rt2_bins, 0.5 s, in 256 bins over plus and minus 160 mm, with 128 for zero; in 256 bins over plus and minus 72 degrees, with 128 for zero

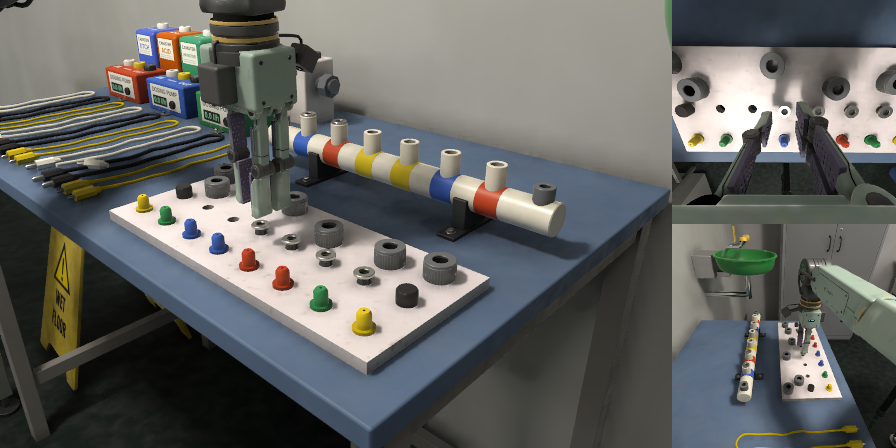R 594 -112 861, 0 0 -100, 3 -100 0, 30. Base. Camera 252 -593 1099, 62 66 -43, 72 -69 -2

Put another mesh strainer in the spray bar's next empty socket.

0 127 128 110 128 128 128 191 128 128 128
